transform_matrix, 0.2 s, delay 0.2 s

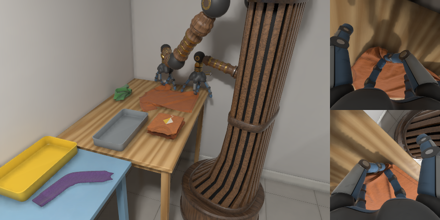R 396 -183 833, 0 0 -100, -26 97 0, 1, tips 0 -12 175, 115 0 177, 0 9 173, -116 0 177. L 669 -133 851, 0 0 -100, -15 -99 0, 0, tips 0 11 175, 116 0 177, 0 -9 173, -116 1 176. Base. Camera -483 1291 1580, 55 -69 -47, -77 -63 2
right matrix: -0.967 -0.255 0.002 0.396 -0.255 0.967 0.000 -0.183 -0.002 -0.001 -1.000 0.833; gripper: 0.001; thumb: 0.000 -0.012 0.175; index: 0.115 0.000 0.177; middle: 0.000 0.009 0.173; ring: -0.116 0.000 0.177
left matrix: 0.989 -0.150 0.004 0.669 -0.150 -0.989 0.000 -0.133 0.004 0.000 -1.000 0.851; gripper: 0.000; thumb: 0.000 0.011 0.175; index: 0.116 0.000 0.177; middle: 0.000 -0.009 0.173; ring: -0.116 0.001 0.176
base: 0.000 0.000 0.000

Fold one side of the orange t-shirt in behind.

right matrix: -0.967 -0.255 -0.007 0.393 -0.255 0.967 0.005 -0.176 0.005 0.006 -1.000 0.843; gripper: 0.000; thumb: 0.000 -0.008 0.172; index: 0.116 0.000 0.177; middle: 0.000 0.002 0.169
left matrix: 0.998 -0.066 0.004 0.664 -0.066 -0.998 -0.001 -0.116 0.004 0.001 -1.000 0.870; thumb: 0.000 0.006 0.172; middle: 0.000 -0.002 0.169; ring: -0.116 0.000 0.177
